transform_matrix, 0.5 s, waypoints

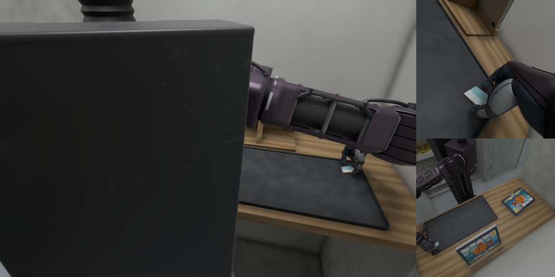R 151 -642 849, 2 -1 -100, 99 -13 2, 26, tips 13 12 105, 12 66 106, 5 36 62, -8 33 55, -18 33 50. Base. Camera -325 -34 1307, 83 -23 -50, -27 -96 0
matrix: 0.129 0.991 0.024 0.151 0.992 -0.129 -0.006 -0.642 -0.003 0.025 -1.000 0.849; gripper: 0.026; thumb: 0.013 0.012 0.105; index: 0.012 0.066 0.106; middle: 0.005 0.036 0.062; ring: -0.008 0.033 0.055; little: -0.018 0.033 0.050
base: 0.000 0.000 0.000

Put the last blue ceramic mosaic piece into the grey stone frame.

matrix: 0.130 0.991 0.025 0.150 0.991 -0.130 -0.006 -0.642 -0.003 0.026 -1.000 0.839; gripper: 0.024; thumb: 0.013 0.015 0.105; index: 0.013 0.063 0.106; little: -0.017 0.033 0.050
